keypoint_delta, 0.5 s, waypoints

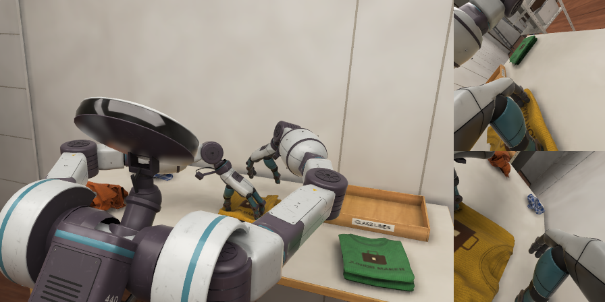R 170 599 1586, 19 94 28, -83 0 56, 98, tips 21 -1 154, 30 117 155, 6 117 154. L 75 660 1380, 12 97 22, -90 1 44, 96, tips 21 0 153, 29 -117 155, 6 -116 154. Base. Camera 1487, 1 30 96, 100 -3 0

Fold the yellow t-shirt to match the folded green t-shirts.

R509498494481502508508499488t500509500i500489500m500489500 L501482501519500489477500512t501481501i500514501m500507500 B500500500
